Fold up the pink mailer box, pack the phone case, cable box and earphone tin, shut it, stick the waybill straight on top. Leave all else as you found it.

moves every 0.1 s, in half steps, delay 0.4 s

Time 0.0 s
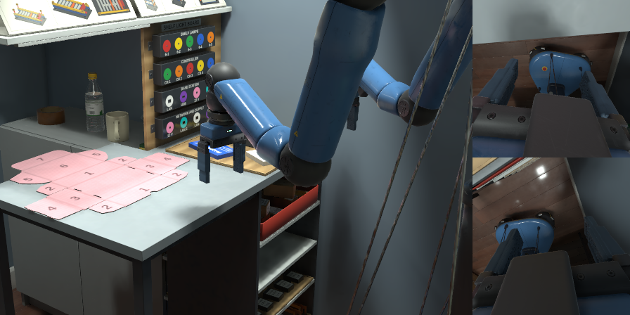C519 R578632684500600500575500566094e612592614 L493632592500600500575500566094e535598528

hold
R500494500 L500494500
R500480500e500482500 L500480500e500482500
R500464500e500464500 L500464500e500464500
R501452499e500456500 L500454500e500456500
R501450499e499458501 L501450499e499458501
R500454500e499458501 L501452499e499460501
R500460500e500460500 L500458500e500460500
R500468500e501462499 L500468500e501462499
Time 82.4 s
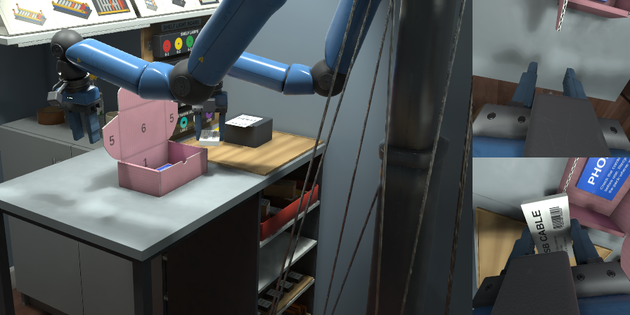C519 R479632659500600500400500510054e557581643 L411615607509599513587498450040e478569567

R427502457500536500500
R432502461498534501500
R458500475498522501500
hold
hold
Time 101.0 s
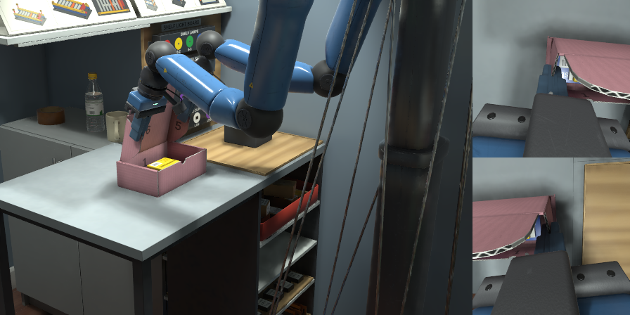C519 R464619666466592520549499587002e561582641 L439619624466592521554501584002e514584558

R516526491518502531500 L517526490520498530500
R514528492518500531500 L516526491520500530500
R512528493520500530500 L511528491520500530500
R512530493520500530500 L509528492518500531500
R509530495518500531500 L509528492518500531500
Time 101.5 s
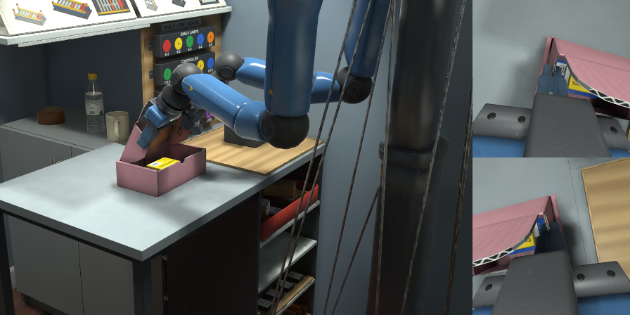C519 R468625663442573536556504583002e579585637 L443625623441573534546496589002e528585543

R507528496516500528514 L508526493517500530500
R505520497510500517500 L506518499513500518500
hold
R500502500500502500500
hold
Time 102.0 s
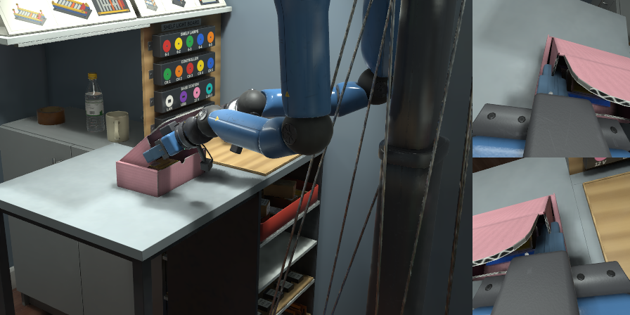C519 R470632661426549546555505584002e592585637 L446632621424549544548495588002e536584532

hold
R502498499
R521486488
R548472475500500500484
R563468497495498491500
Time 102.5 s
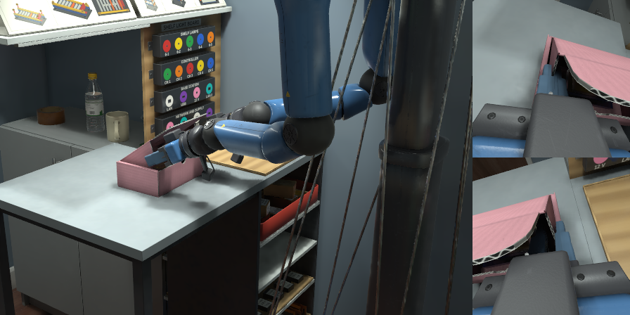C519 R470633661425546547555505583016e592585637 L446633621423545545548494588002e536584532

R562466532491498480500
R543448531489498476500
R520426507486498476500
R505418488485498474500
R496420477487498473500
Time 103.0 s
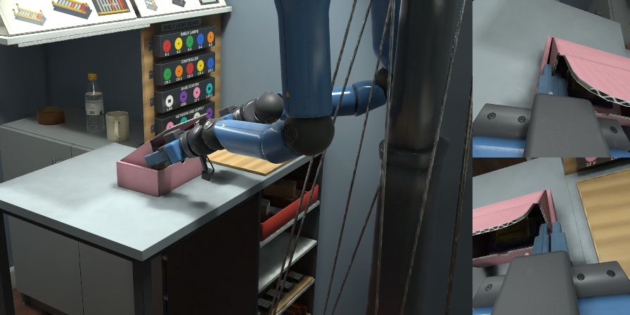C519 R483626661428553545555504584000e604583637 L446633621423545545548494588002e536584532

R485442458486498471500 L497500499500500500500
R473468437485496469500
R465484423486496471500
R461492416486498471500
R459500415488500475500
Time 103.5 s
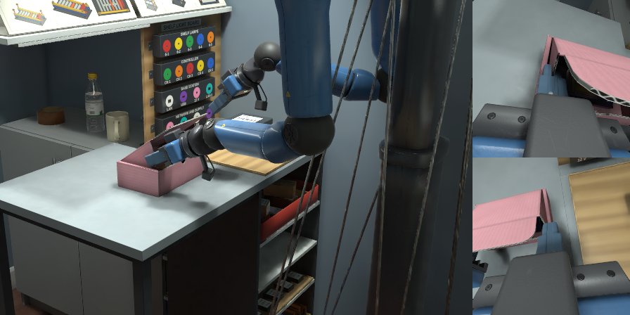C519 R484607657442574534553502585000e595585637 L446633621423546545548494588002e536584532

R457504416492500482500
R472504442494498490500 L500500500
hold
R500500500
hold
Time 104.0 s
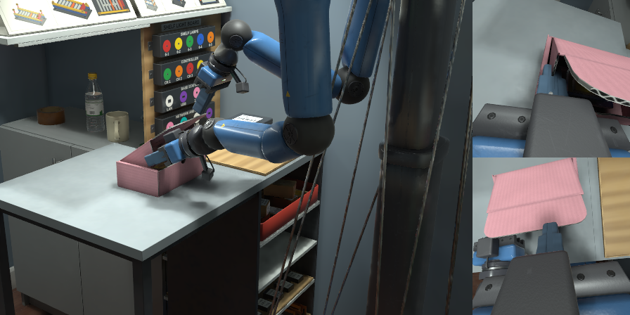C519 R473605633462589524551499586000e569584634 L446633621423546545548494588002e536584532

hold
hold
R495516499500502500500
R491530500 L500500500500500500514
R494522501
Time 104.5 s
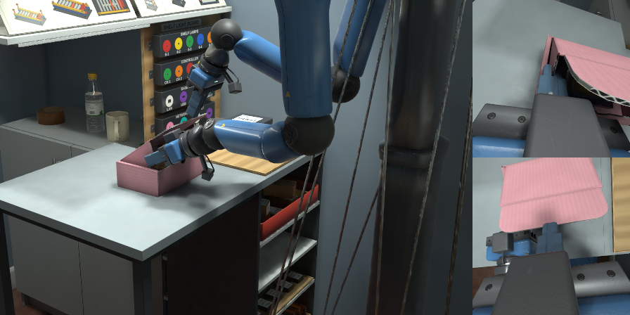C519 R473605632463590522551500586000e567584633 L446633621423546545548494588002e536584532

hold
hold
hold
hold
L503496498
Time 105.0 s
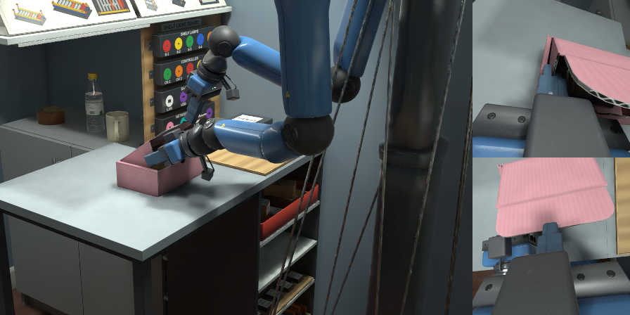C519 R472609632463590523552500586000e567584633 L446633621423546545548495588011e536584532

L522484485
L534474471500502500500
L514484460497504499500
L486498455496508498500
L469504453496508498500
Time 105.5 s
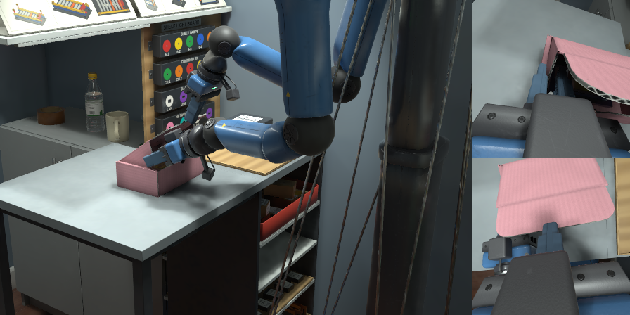C519 R472609632463590523552500586000e567584633 L448631620423546545548494588016e537583530

L465504463495510499484
L465504483492514498500
L464500502490518499500
L462500510489520497500
L457500518486524496500
